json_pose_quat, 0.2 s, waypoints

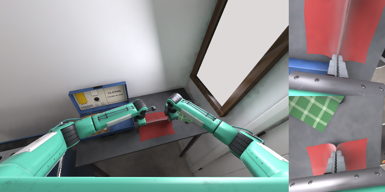R 584 -178 51, 0 -1 -100, -97 -24 0, 2. L 539 24 51, 0 -1 -100, -97 -23 0, 3. Base. Head 0 49. Camera 134 -1 830, 65 0 -76, 0 -100 0
{"right": {"position": [0.584, -0.178, 0.051], "rotation": [0.002, 0.789, -0.614, 0.003], "gripper": 0.002}, "left": {"position": [0.539, 0.024, 0.051], "rotation": [0.003, 0.786, -0.619, 0.005], "gripper": 0.003}, "base": [0.000, 0.000, 0.000], "head": [0.002, 0.860]}

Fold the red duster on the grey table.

{"right": {"position": [0.584, -0.188, 0.101], "rotation": [0.003, 0.789, -0.615, 0.003], "gripper": 0.006}, "left": {"position": [0.539, 0.014, 0.101], "rotation": [0.001, 0.787, -0.618, 0.002], "gripper": 0.005}, "base": [0.000, 0.000, -0.001], "head": [0.004, 0.859]}
